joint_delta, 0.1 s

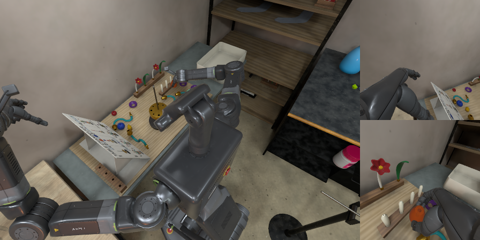R joints 69 72 -87 93 36 -58 120, 528 -500 943, 40 15 -90, 36 -93 0, 37, tips 16 19 124, 24 70 125, 6 72 126, -10 41 57, -22 41 52. L joints 91 44 -30 90 74 -100 45, 503 245 1386, 16 -44 -88, -99 -3 -16, 96, tips 15 12 123, 23 -106 124, 6 -106 125, -10 -40 66, -22 -39 60. Torso joints 369. Base. Camera -155 250 1876, 39 -45 -80, -79 -61 -4

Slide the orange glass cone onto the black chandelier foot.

R567537509545574498381485t501516497i499493498m500492498r500501499l500501499 L500500500500500500500500t500500500i500500500r500500500l500500500 B500500500
